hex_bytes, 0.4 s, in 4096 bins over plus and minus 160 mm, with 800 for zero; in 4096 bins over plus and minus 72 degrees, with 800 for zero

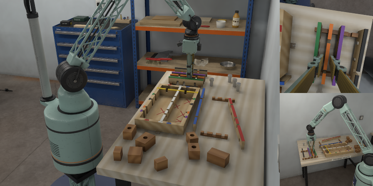R 287 785 1855, 0 100 0, 34 0 94, 24. Base. Camera 1682, -2 44 90, 100 4 0

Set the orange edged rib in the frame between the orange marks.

802803813800800800FFF800800800
